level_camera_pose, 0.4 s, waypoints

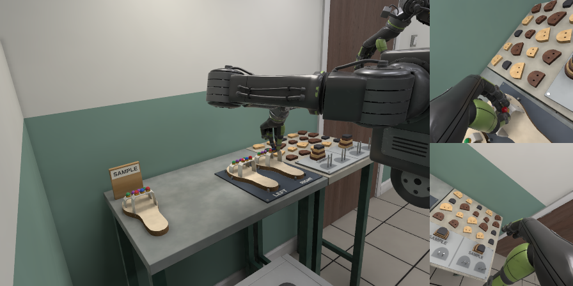R 570 74 1017, 0 100 0, -44 0 90, 96, tips 15 -12 123, 21 106 124, 4 106 125, -13 107 122, -28 104 102. L 214 342 975, 3 100 -1, 18 -2 -98, 7, tips 14 -34 124, 24 -56 125, 6 -56 126, -10 -41 60, -21 -41 55. Camera 424, -2 30 95, 100 7 0
R642519504500600500456500590096t500500500i500500500m500500500r500500500l500500500 L553585494503600499518498402007t500500500i500500500m500500500r500500500l500500500

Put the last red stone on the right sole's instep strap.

L553584494504600499518498402015t500503500i500495500m500494500r500500501l501501501
